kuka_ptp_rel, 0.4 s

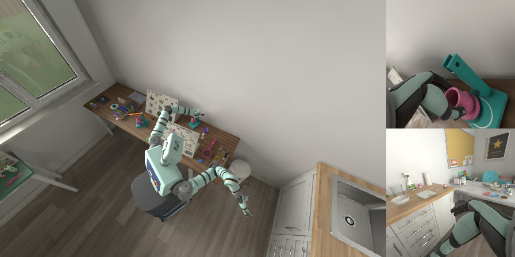R joints 88 13 50 123 -45 -113 84, 394 -544 382, 55 -51 -66, -69 -72 -2, 81, tips 13 -10 103, 18 89 104, 3 90 105. L joints 113 68 -110 82 -135 100 -96, 625 402 139, 0 0 -100, -22 -97 0, 37, tips 15 -12 105, 18 -62 105, 3 -62 105. Torso joints 144. Base. Camera 24 -433 1370, 34 47 -82, 83 -56 2

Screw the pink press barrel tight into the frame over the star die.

R: PTP_REL {A1 -0.03, A2 0.02, A3 0.06, A4 -0.08, A5 0.03, A6 0.04, A7 0.04}
L: PTP_REL {A1 -0.40, A2 3.57, A3 0.99, A4 4.65, A5 -0.94, A6 -6.78, A7 -4.18}
L: GRIP(39.0)
L: SET_thumb({thumb_x 1.9, thumb_y 12.1, thumb_z 1.5})
L: SET_index({index_x -0.2, index_y -7.4, index_z 1.1})
L: SET_middle({middle_x 0.2, middle_y -5.0, middle_z 0.9})
